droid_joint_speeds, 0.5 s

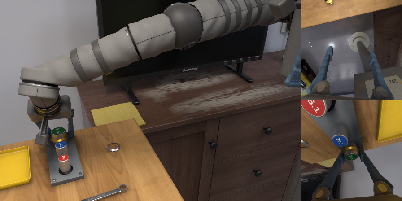R joints 91 -12 130 36 1 83 74, 682 -371 37, -12 -47 -88, 97 -25 0, 45. L joints 115 37 -82 129 -98 116 -150, 320 106 308, 0 0 -100, -43 -90 0, 124. Camera 747 386 561, -37 -78 -51, -90 43 0

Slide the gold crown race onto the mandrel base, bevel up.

[0.00, 0.00, 0.00, 0.00, 0.00, 0.00, 0.00, 0.47, 0.00, 0.00, 0.00, 0.00, 0.00, 0.00, 0.00, 0.00]
